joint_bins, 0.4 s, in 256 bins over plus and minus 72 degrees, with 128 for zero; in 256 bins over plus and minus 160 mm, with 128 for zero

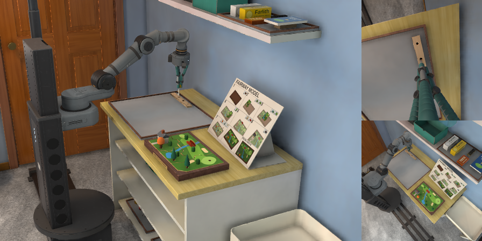R joints -4 0 50 45 -26 103 -145, 690 78 93, -1 10 -99, 89 45 4, 3. Torso joints 573. Base. Camera -504 -2200 975, 43 81 -39, 88 -47 0

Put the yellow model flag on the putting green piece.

129 132 99 161 128 122 125 0 127 128 128 128
